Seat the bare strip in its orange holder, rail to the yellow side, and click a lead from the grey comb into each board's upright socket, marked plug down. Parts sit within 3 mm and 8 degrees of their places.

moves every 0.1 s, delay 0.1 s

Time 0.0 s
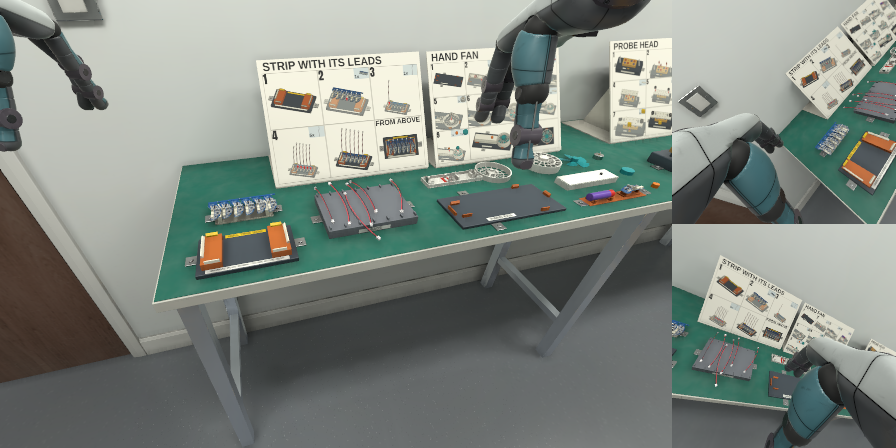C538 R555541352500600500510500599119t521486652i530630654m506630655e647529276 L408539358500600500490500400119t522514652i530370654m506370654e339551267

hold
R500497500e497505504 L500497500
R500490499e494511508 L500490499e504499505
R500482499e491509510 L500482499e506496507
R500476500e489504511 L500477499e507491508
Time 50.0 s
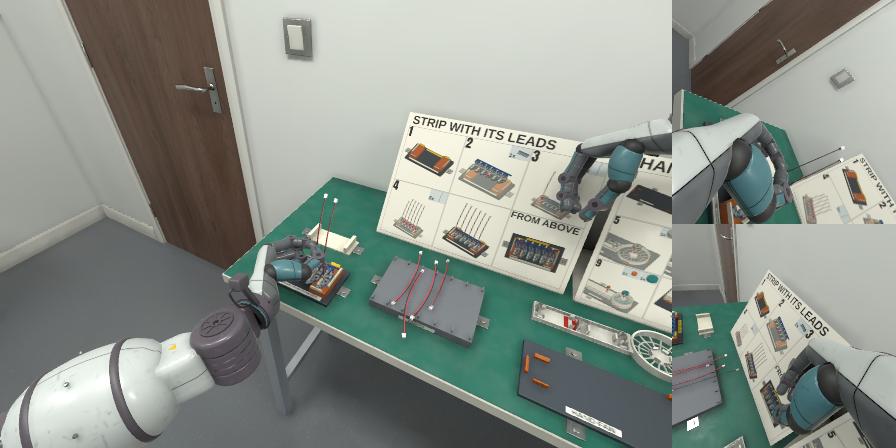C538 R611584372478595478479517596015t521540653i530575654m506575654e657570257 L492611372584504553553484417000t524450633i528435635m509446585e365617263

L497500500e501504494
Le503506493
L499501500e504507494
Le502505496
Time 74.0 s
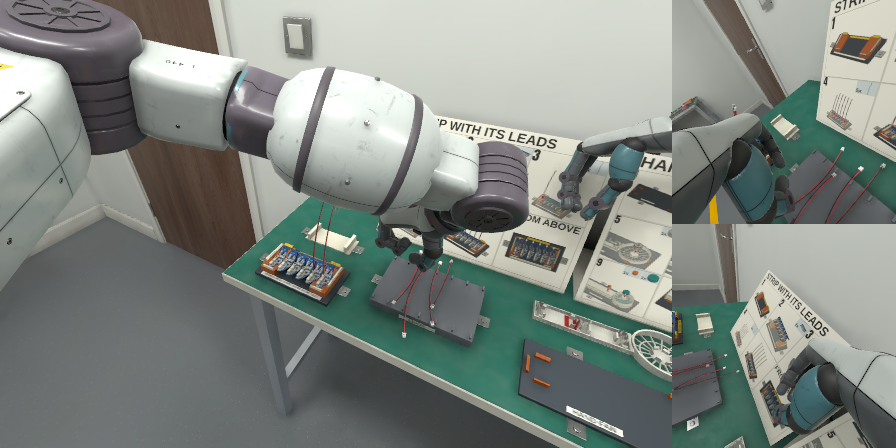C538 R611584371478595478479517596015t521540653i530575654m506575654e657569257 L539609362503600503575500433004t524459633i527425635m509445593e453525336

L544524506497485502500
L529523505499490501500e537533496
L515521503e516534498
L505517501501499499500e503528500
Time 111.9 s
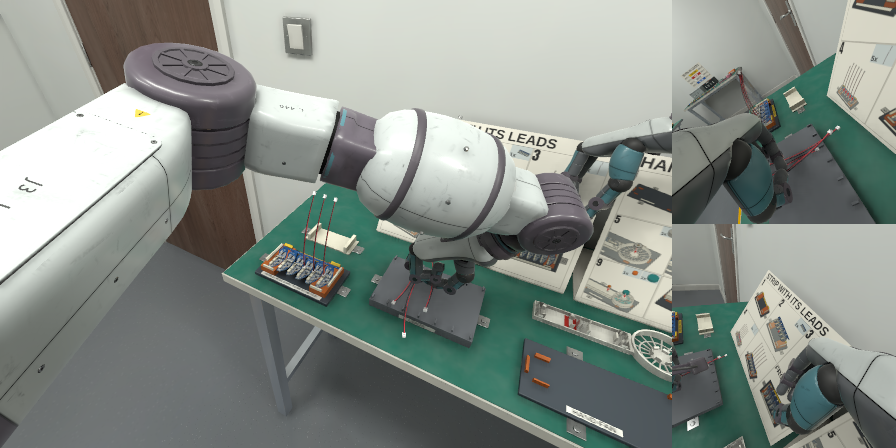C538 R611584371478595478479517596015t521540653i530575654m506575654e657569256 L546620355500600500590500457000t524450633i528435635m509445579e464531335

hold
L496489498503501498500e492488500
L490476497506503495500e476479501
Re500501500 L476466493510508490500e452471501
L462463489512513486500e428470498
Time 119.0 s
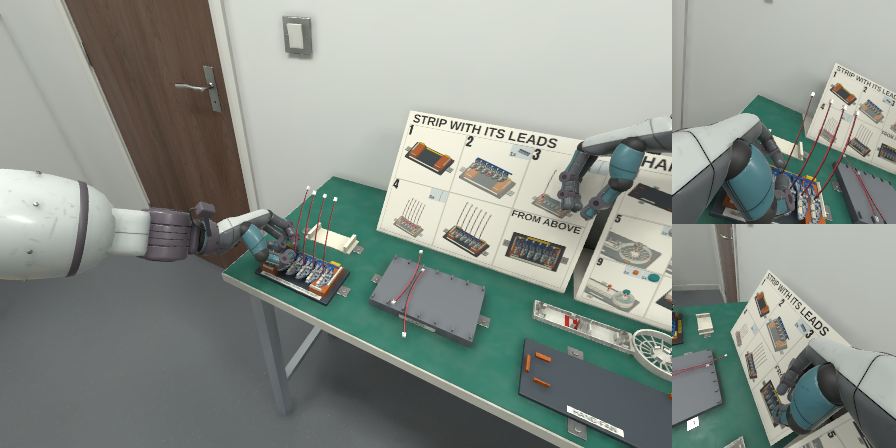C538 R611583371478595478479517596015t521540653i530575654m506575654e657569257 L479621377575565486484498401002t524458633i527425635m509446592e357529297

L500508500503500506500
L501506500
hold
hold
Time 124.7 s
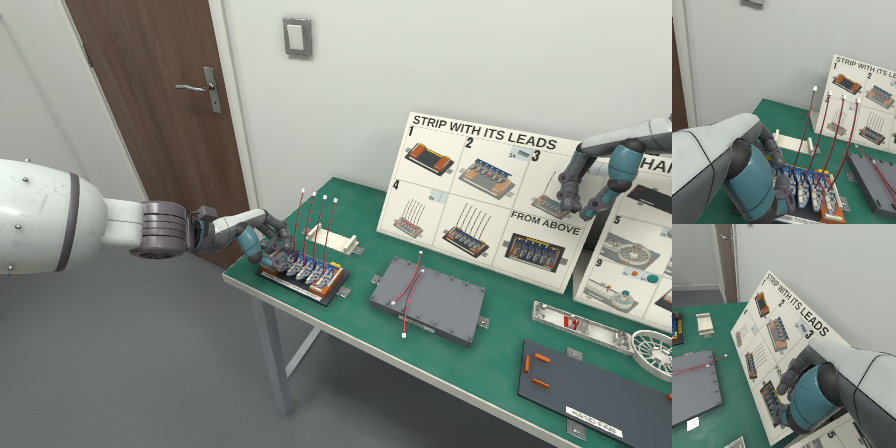C538 R611583371478595478479517596015t521540653i530575654m506575654e657569257 L474621377570571489484500401003t524459634i527424635m509446593e356527294

Le498503498
Le497507498
Le496509497
Le496507497
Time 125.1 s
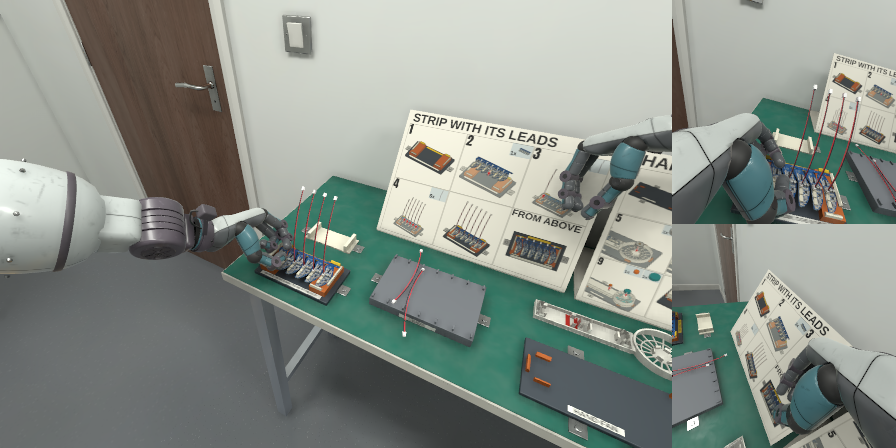C538 R611583371478595478479517596015t521540653i530575654m506575654e657568256 L475621377570570489484500401003t524459634i527424635m509446593e354530293

Le497508497
Le496510496
Le495511495
Le495513495
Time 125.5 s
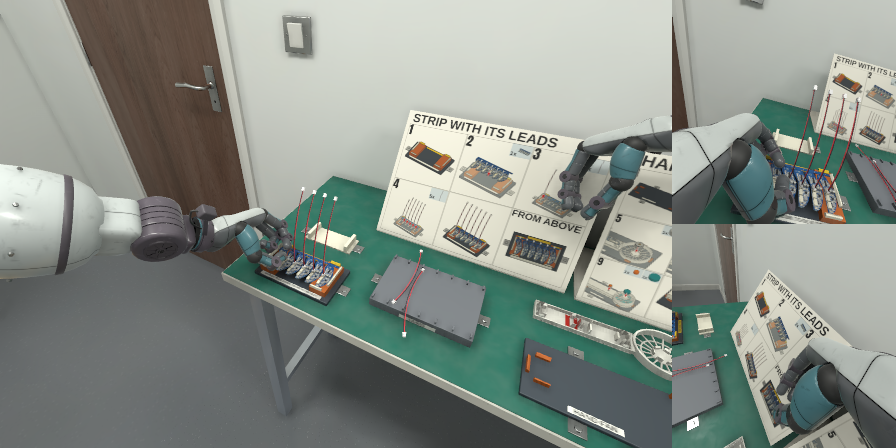C538 R611583371478595478479517596015t521540653i530575654m506575654e657568256 L474621377570571489484500401003t524459634i527424635m509446593e353533292

Le494514494
Le494519493
Le494518493
L500499500e495518493
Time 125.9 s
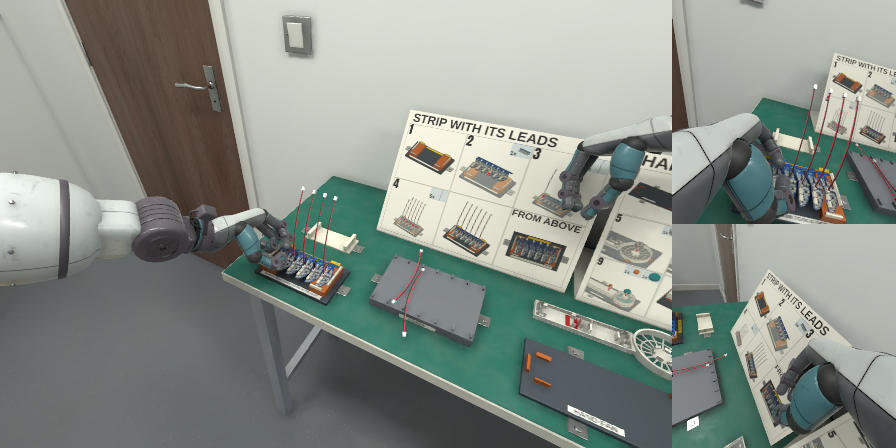C538 R611584371478595478479517596015t521540653i530575654m506575654e657569256 L475621377570571489484500401003t524459634i527424635m509446593e351541289

Le496520494
Le496516494
Le497517495
L500499500500500500500e497517494
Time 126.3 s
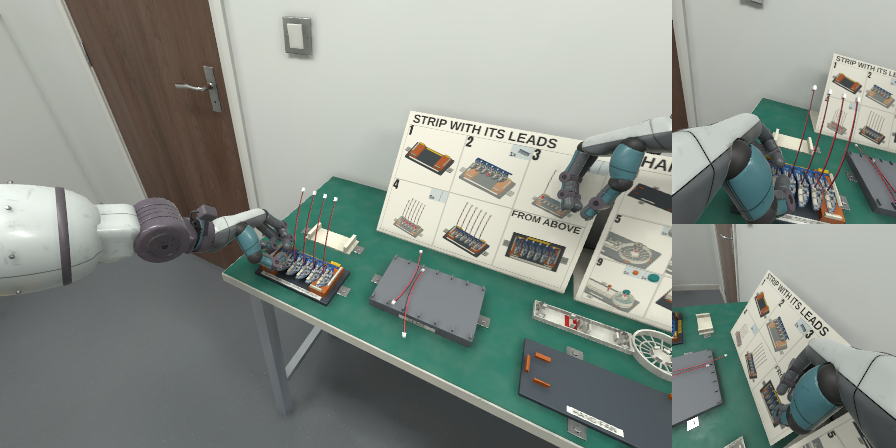C538 R611583371478595478479517596015t521540653i530575654m506575654e657569256 L475621377570571489484500401003t524459634i527424635m509446593e349547287

Le498519494
Le498518494
L500501500e498518494
Le499517495
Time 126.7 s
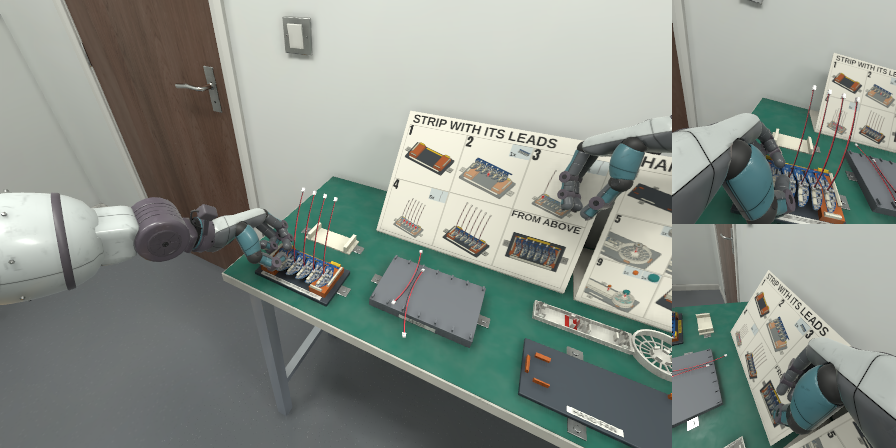C538 R611584371478595478479517596015t521540653i530575654m506575654e657569256 L474621377570571489484500401003t524459634i527424635m509446593e348555284

Le500519495
Le499517494
Le500516495
Le500518494
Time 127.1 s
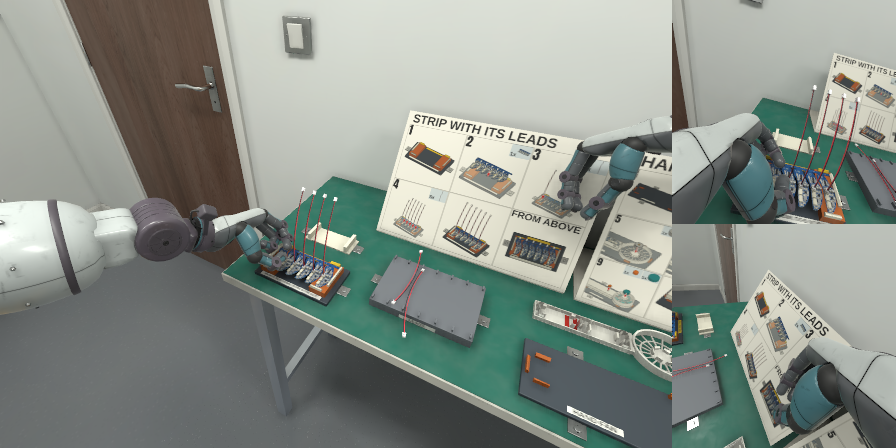C538 R611583371478595478479517596015t521540653i530575654m506575654e657569256 L474621377570571489484500401003t524459634i527424635m509446593e348562282

Le501520494
Le501519494
L500500500e502518495
Le502518495
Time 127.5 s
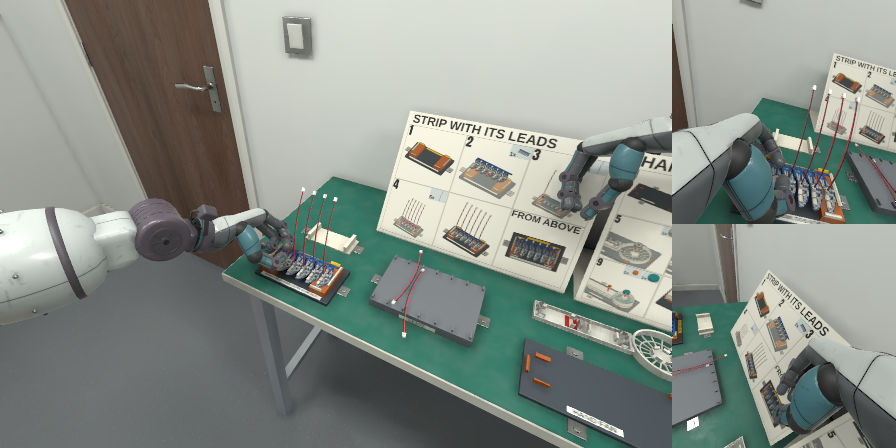C538 R611584371478595478479517596015t521540653i530575654m506575654e657569256 L475621377570571489484500401003t524459634i527424635m509446593e348571280

Le503518495
L500500500500501500500e503519495
Le504521494
Le505522494
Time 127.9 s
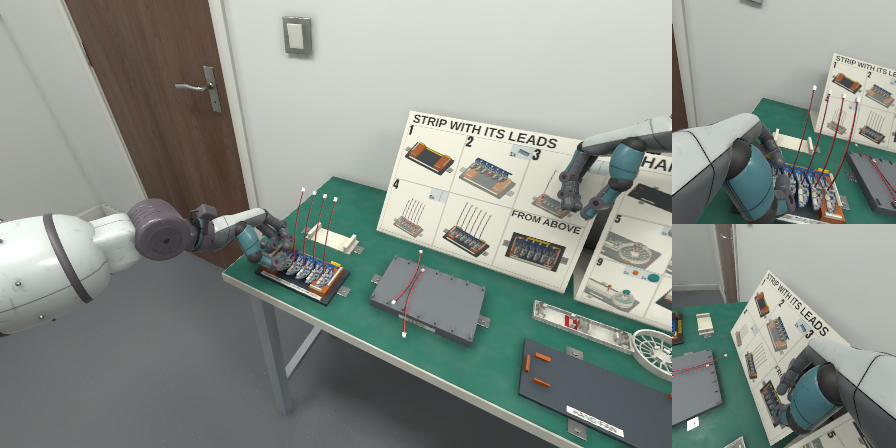C538 R611583371478595478479517596015t521540653i530575654m506575654e657569256 L474621377570571489484500401003t524459634i527424635m509446593e349576278

Le505520494
L497497499501500501500e503514495
L490490497501503503500e496500494
L484485489501508505500
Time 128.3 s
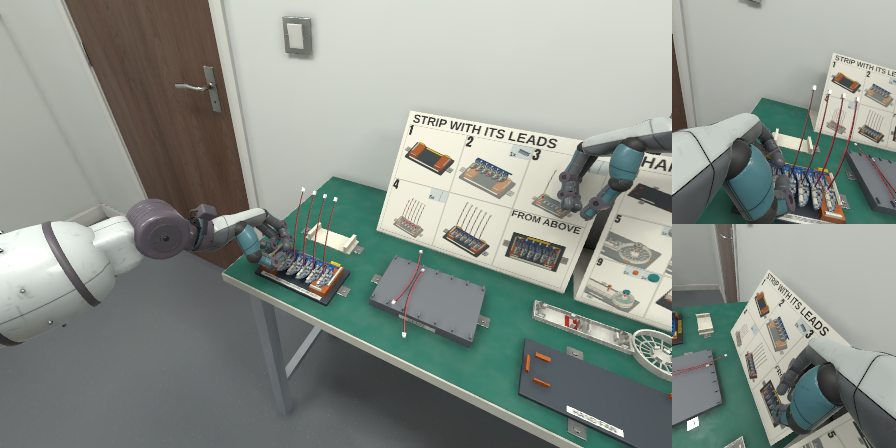C538 R611584371478595478479517596015t521540653i530575654m506575654e657569256 L473620377569572488483500401003t524459634i527424635m509446593e350584275

L485486472502516508500
L495491459504523511500
L515494459505527512500
L531497465506528512500
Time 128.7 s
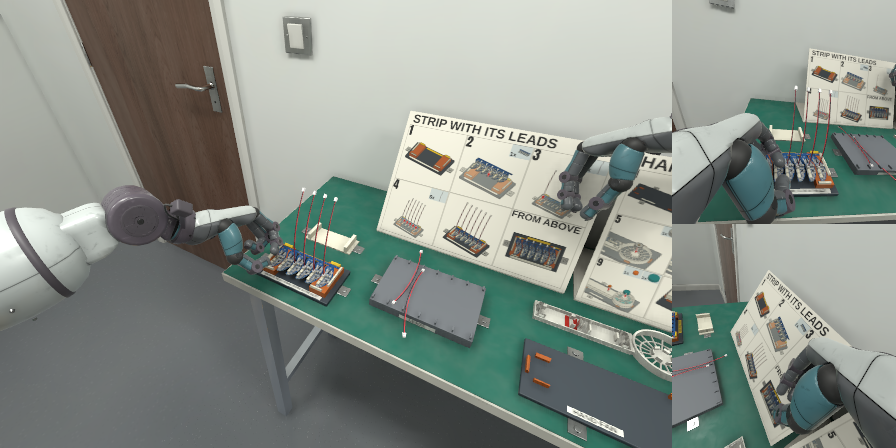C538 R611583371478595478479517596015t521540653i530575654m506575654e657569257 L469616364554581477459501409003t524459634i527424635m509446593e347578274

L539500472507528512500e524507533
L541499476508528511500e528507537
L541498478508528509500e531507538
L541499479509528508500
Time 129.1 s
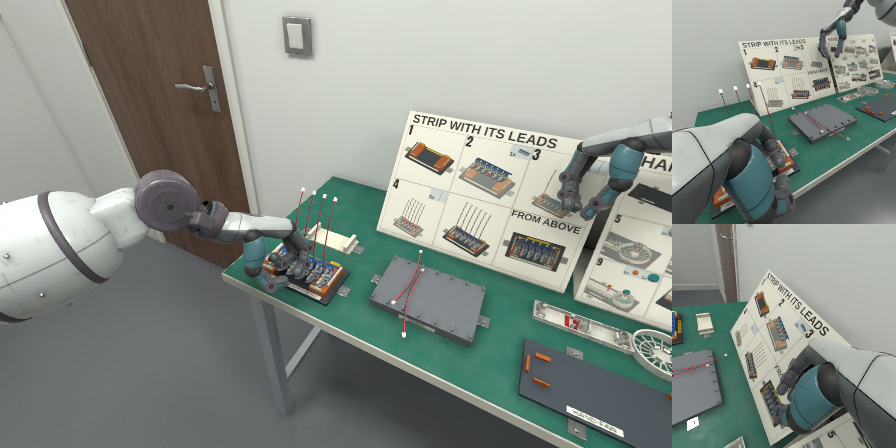C538 R611584371478595478479517596015t521540653i530575654m506575654e657569256 L484615352529591469426501433003t524459634i527424635m509446593e358581288

L540499481510528507500
L542499483511528506500
L543499487511527504500
L544500491511527503500e543502534
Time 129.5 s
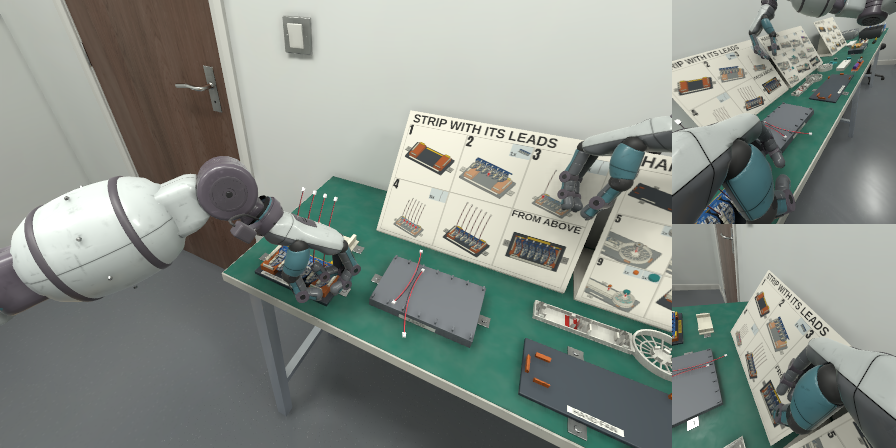C538 R611583371478595478479517596015t521540653i530575654m506575654e657569257 L501615344508597477405500468003t524459634i527424635m509446593e374585303

L545499498512528502500
L547499505512528501500
L549501513511527500500
L547504518510525499500
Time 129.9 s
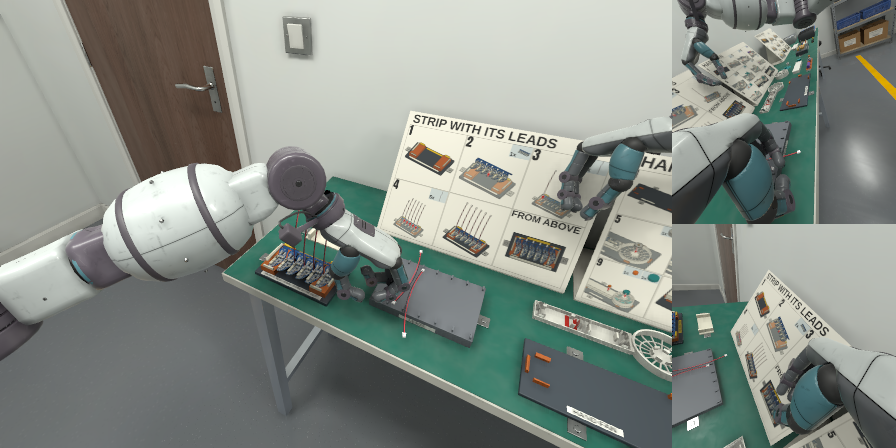C538 R611584371478595478479517596015t521540653i530575654m506575654e657569257 L520616345499600492400500509003t524459634i527424635m509446593e396585317

L540509517506521498500
L529514513503515499500
L515516507501507500500e519503506
L506513503e506502501
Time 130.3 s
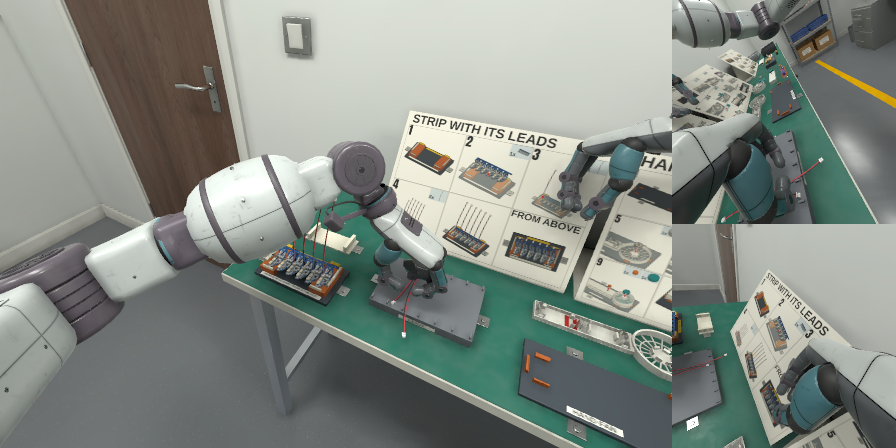C538 R611584371478595478479517596015t521540653i530575654m506575654e657569256 L535620352500600500407500536003t524459634i527424635m509446593e412587323

L501507501501500499500
hold
L499501499500500500500
L500500500
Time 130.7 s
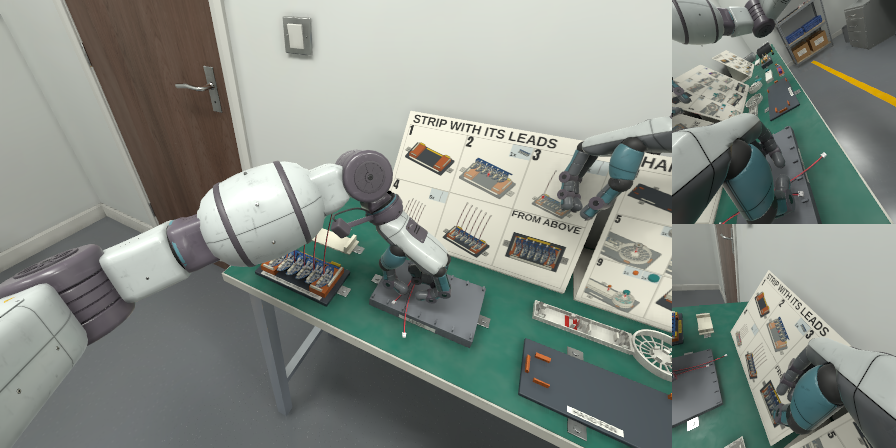C538 R611584371478595478479517596015t521540653i530575654m506575654e657569256 L536623352500600500407500537003t524459634i527424635m509446593e412588322

L500500500
L500502500
L502508502
L503513503
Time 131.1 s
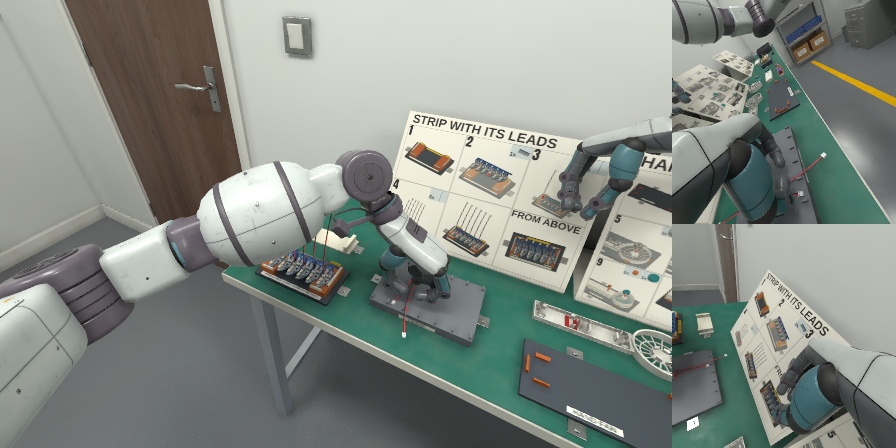C538 R611584371478595478479517596015t521540653i530575654m506575654e657569256 L536624352500600500407500536003t524459634i527424635m509446593e413588322

L502513502
L500510500
L500507500
L500506500
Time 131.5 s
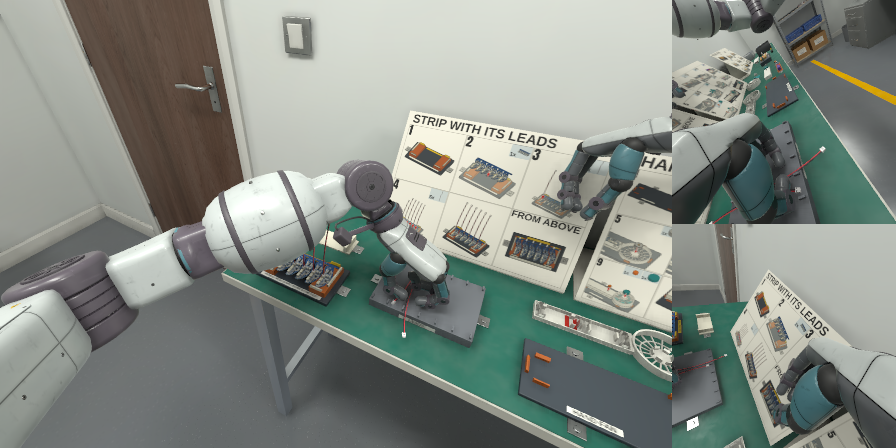C538 R611584371478595478479517596015t521540653i530575654m506575654e657569256 L537629353500600500407500537003t524459634i527424635m509446593e413590321

L500504500
L500504500
Lt500501500
Li499499501
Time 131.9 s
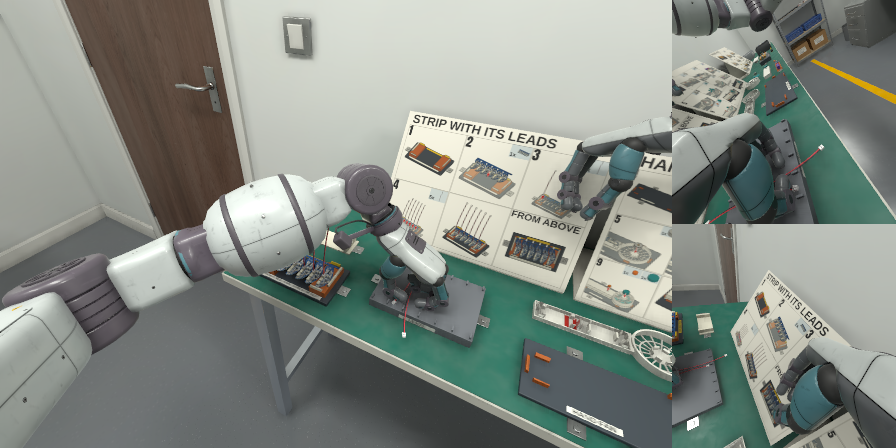C538 R611584371478595478479517596015t521540653i530575654m506575654e657569257 L537630353500600500407500536003t524459633i527425635m509446593e413591321

hold
hold
Lt500498501i500501501
Lt500496501i500504501
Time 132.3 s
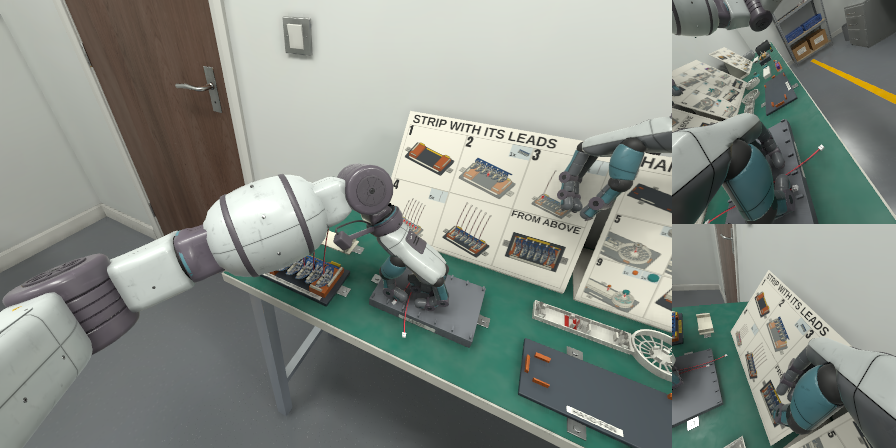C538 R611584371478595478479517596015t521540653i530575654m506575654e657569257 L537630353500600500407500537003t524459633i527425635m509446593e413591321

hold
Lt500496500i500504501
Lt500496500i501504501
Li501504501
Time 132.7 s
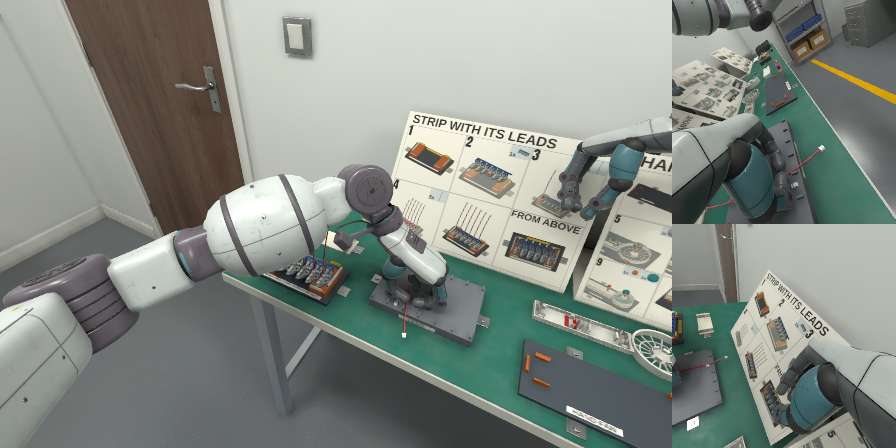C538 R611584371478595478479517596015t521540653i530575654m506575654e657569257 L537630353500600500407500536000t524454633i527430635m509446593e413591321

Lt500497500i500504501
Lt500496500i500503501
Lt500499499i500501500
Lt501496498i501503499m500500497
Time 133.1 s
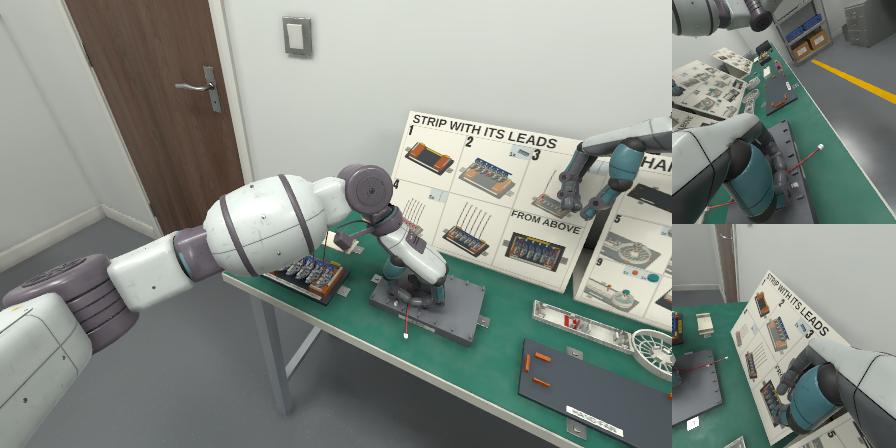C538 R611584371478595478479517596015t521540653i530575654m506575654e657569257 L537629353500600500407500536000t524451634i528434635m509446593e413591321

Lt501494496i501506497m500501496
Lt501494497
L499501500m500500496
L499498500i501505498m500500496
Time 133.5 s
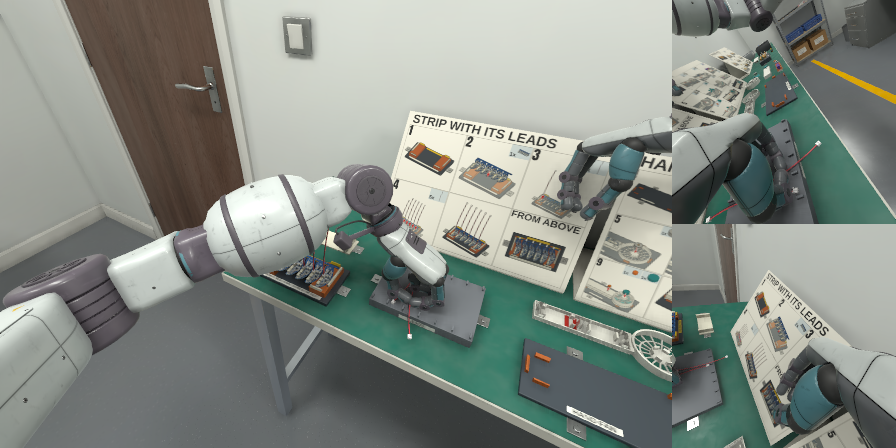C538 R611584371478595478479517596015t521540653i530575654m506575654e657569257 L537630353500600500407500536000t524451633i528434634m509446589e413591321

L499494500m500500496
L500490500m500500496
L500488500m500500496
L500487500m500500496
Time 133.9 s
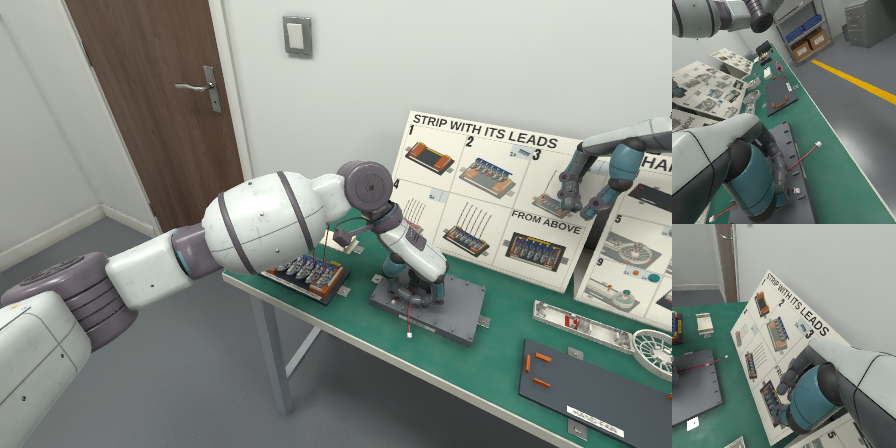C538 R611584371478595478479517596015t521540653i530575654m506575654e657569256 L537627353500600500407500536000t525450633i528435635m509446583e413589322

L500486500
L500487500m500499498
L500490500e501492504
L500495500
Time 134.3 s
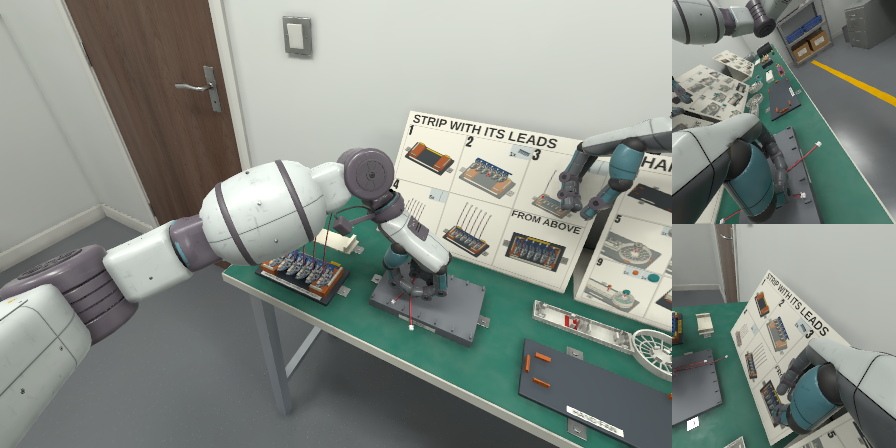C538 R611584371478595478479517596015t521540653i530575654m506575654e657569256 L537621353500600500407500537000t525450633i528435635m509446580e413587323

Lm500499499
L500500500
hold
L499495500499499501500
